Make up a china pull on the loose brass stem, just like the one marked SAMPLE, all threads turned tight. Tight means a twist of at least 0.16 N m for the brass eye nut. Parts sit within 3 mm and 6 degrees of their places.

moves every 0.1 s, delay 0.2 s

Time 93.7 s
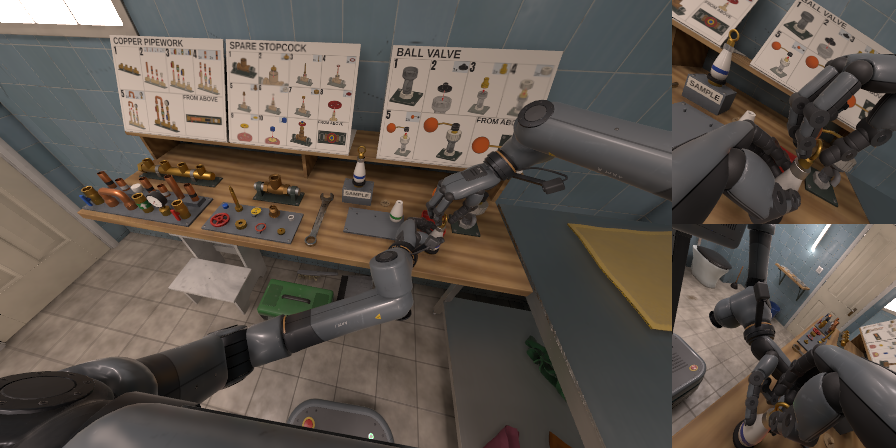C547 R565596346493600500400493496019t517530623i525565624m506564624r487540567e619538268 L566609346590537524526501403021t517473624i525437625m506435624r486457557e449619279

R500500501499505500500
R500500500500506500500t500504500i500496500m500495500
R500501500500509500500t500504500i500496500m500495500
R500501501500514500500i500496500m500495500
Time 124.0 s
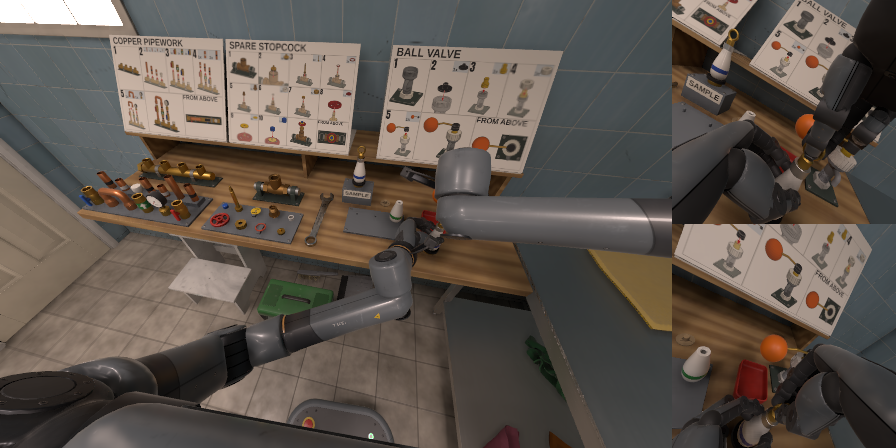C547 R565597349505600506566493575000t513539622i524549623m506555624r487542557e616533271 L566609346590537524526500403020t517473624i525438624m506435624r486457557e449619279

Rt500499500i500501500m500501500
Rt500499500i500502500m500501500
Rt501499499i500503500m500502499
Rt501499499i500503500m500502499
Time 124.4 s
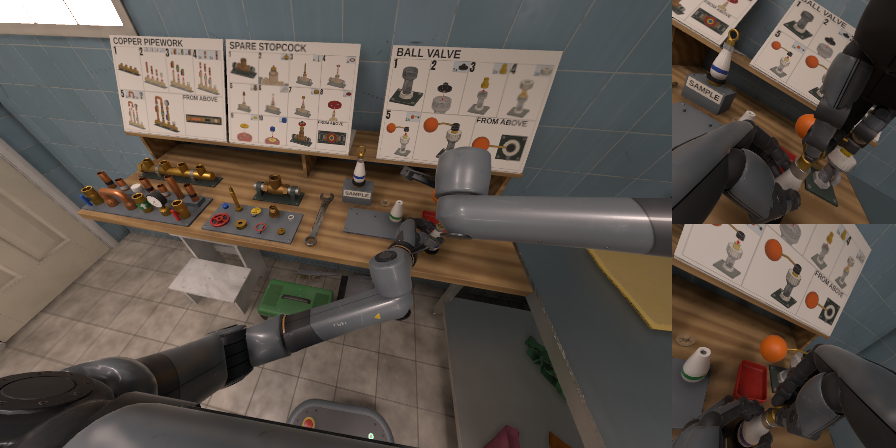C547 R565597349505600506567493574001t511536623i524550624m506557625r487542557e616533271 L566609346590537524526501403020t517473624i525438624m506435624r486457557e449619279

Rt503492500i501513501m500509500r500499504
Rt505487501i501516501m500511500r500499505
Rt506487501r500499505
Rt503495501m500504500r500499505
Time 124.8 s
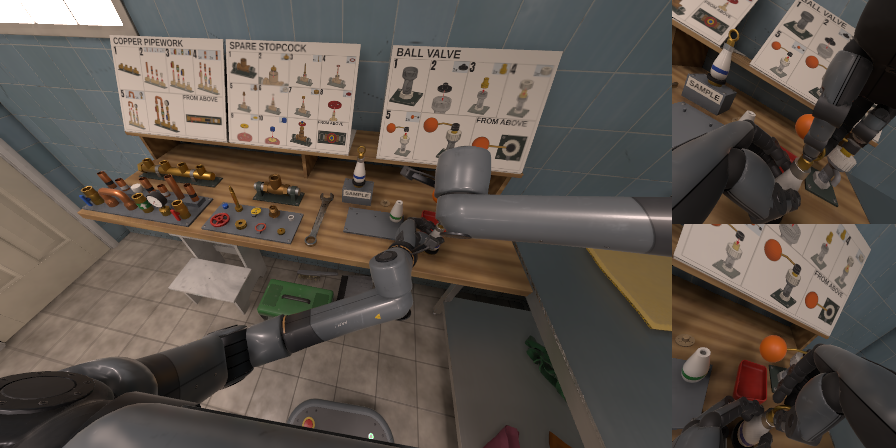C547 R565597349504600506567493574018t514529623i525561624m506565624r487541560e616533271 L566609346590537524526501403020t517473624i525438624m506435624r486457557e449619279

Rt501501500r500499505
Ri500501500
hold
hold
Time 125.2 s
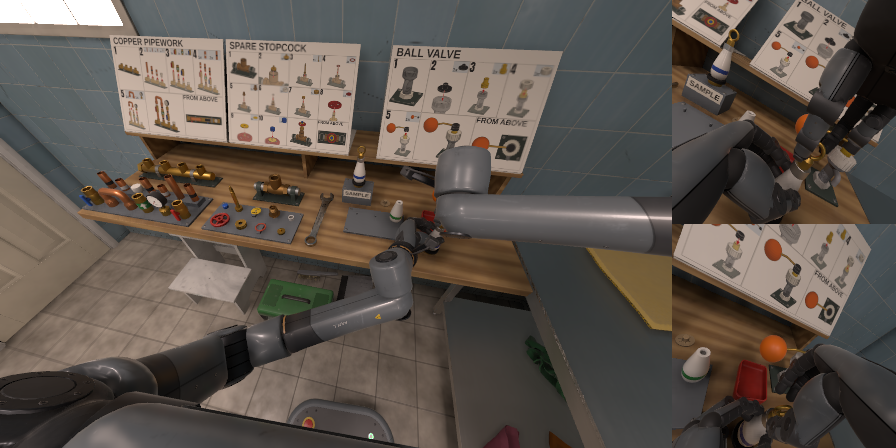C547 R565597349504600505567493574027t517525623i525568625m506569624r487540566e616533271 L566609346590537524526501403020t517473624i525438624m506435624r486457557e449619279

hold
hold
hold
R500501501
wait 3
R500495500t500497500i500503500m500502500 L500503501t501486496i500508497m500507497
R500488500 L500501501t500501500i500501500m500501500
R500477500 L500500501i500499500m500499500e499498504
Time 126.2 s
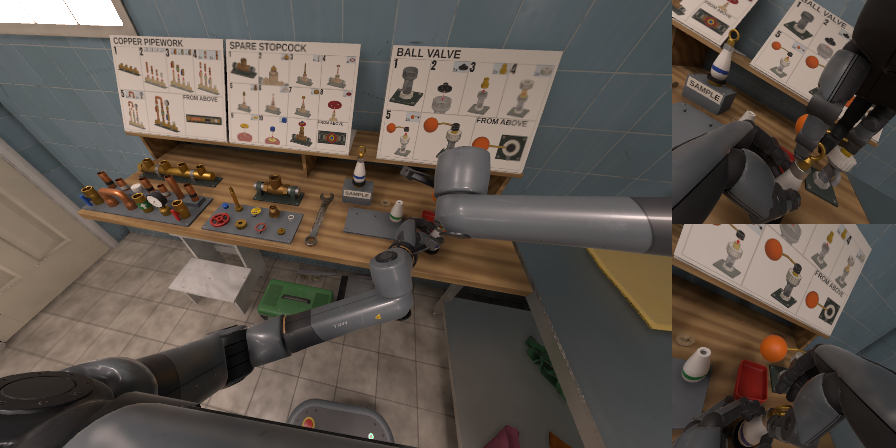C547 R564596349504600505567493574028t517525623i526569625m506569624r487540567e616533271 L566609346590537524526501403021t517474624i525438624m506435624r486457557e449619279

R500468499 Lt500501500i500498500m500498500e497496507
R499462492 L500500500t500501500i500497500m500498500
R498461483e502483485 L499500500t500502500i500497500m500497500
R498469477e504485482 L495499498t500507499i501490500m500492500r500501504
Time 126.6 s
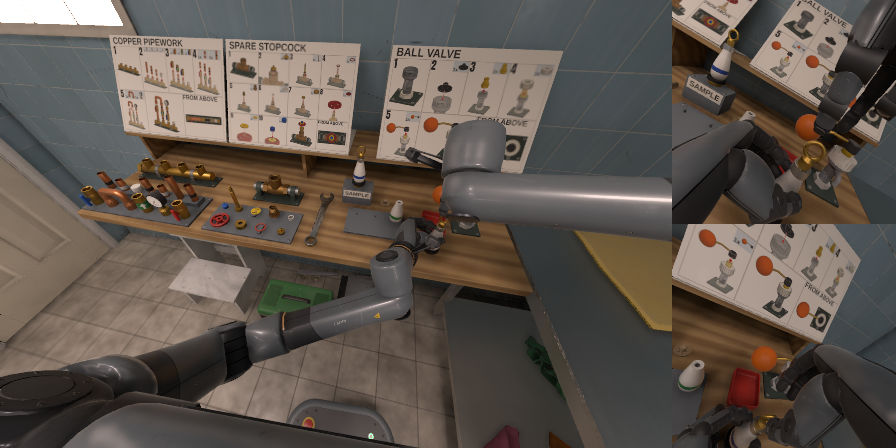C547 R564583347505600506567493574032t517522623i526571625m506571624r487540567e616528267 L566609346590537524526500403026t517477624i525436624m506433624r486457557e448618280

R497479475 L489499496t500513499i501485500m500486500r500501505
R498488481 L481497494i501485500m500486500r500501505
R499494489 L474495493t500507500m500492500r500501505e476502494
R499497495 L468491491r500501504e471500494
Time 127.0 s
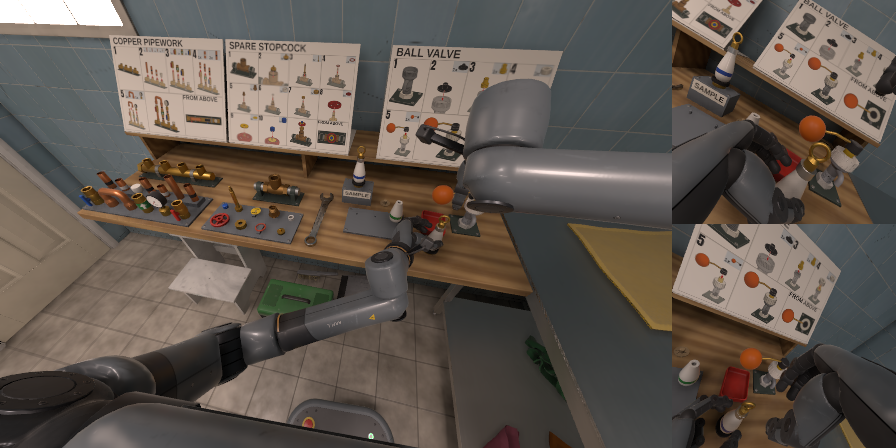C547 R564573338505600506567492574033t517522623i526571625m506571624r487540567e618524261 L561609345589537524526500403051t517488623i526421625m506420624r487458561e444619279

L466487491r500501504e470499493
L470487492e474499493
L476489493t500499500e479498494
L484492495
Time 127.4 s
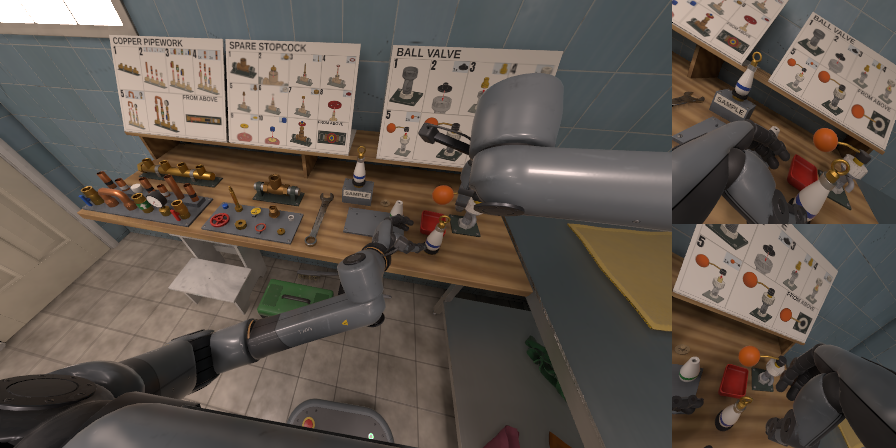C547 R564572336505600506567492574033t517522623i526571625m506571624r487540567e618523260 L547604341590537524526500403056t517490623i527417625m506417624r487460566e431618276

L491495497
hold
L499499500
hold
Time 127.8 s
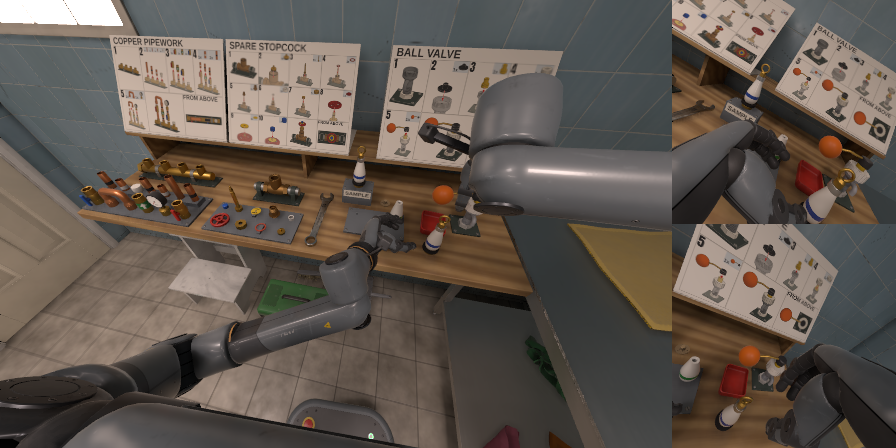C547 R563572336505600506567493574033t517522623i526571625m506571624r487540567e618523260 L542601340590537524526500403056t517490623i527417625m506417624r487460567e427618274

L500500500
hold
hold
hold
R499499500
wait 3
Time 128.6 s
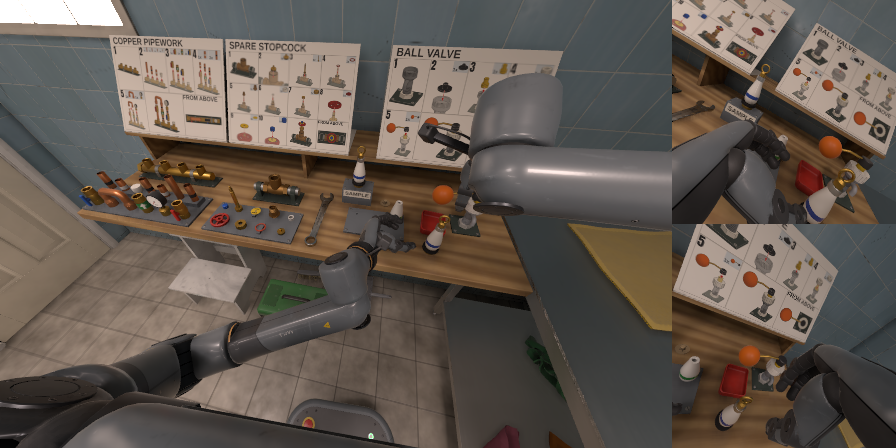C547 R563572336505600506567493574033t517522623i526571625m506571624r487540567e618523260 L542601340590537524526500403056t517490623i527417625m506417624r487460567e427618274

hold
hold
R500500499
hold
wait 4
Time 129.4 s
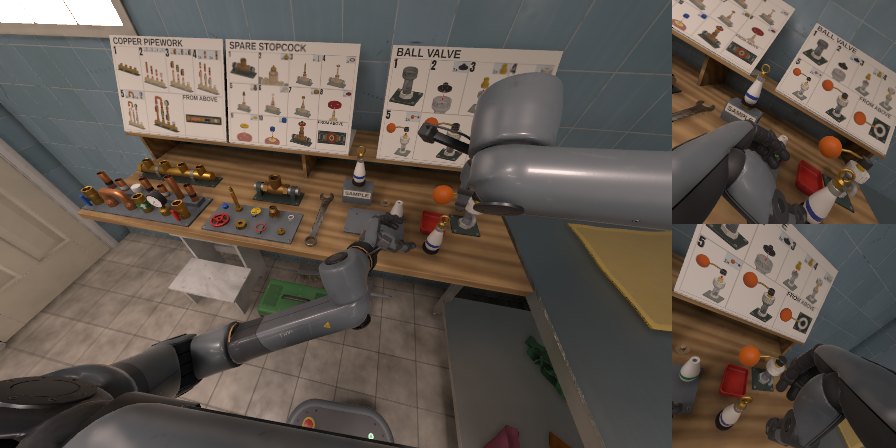C547 R563572336505600506567493574033t517522623i526571625m506571624r487540567e618523260 L542601340590537524526500403056t517490623i527417625m506417624r487460567e427618274

hold
hold
hold
hold
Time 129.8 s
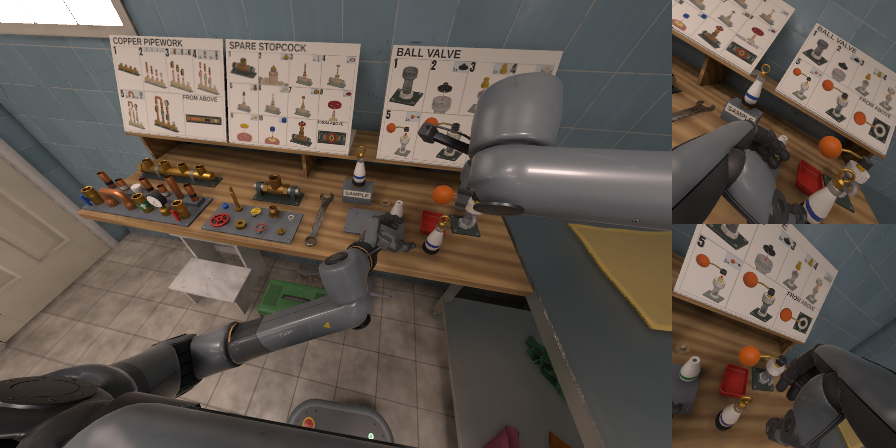C547 R563572336505600506567493574033t517522623i526571625m506571624r487540567e618523260 L542601340590537524526500403056t517490623i527417625m506417624r487460567e427618274

hold
hold
hold
hold
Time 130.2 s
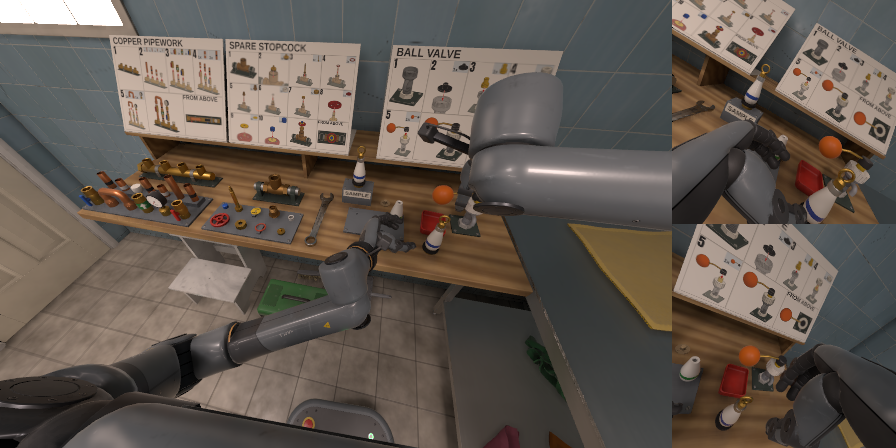C547 R563572336505600506567493574033t517522623i526571625m506571624r487540567e618523260 L542601340590537524526500403056t517490623i527417625m506417624r487460567e427618274

done
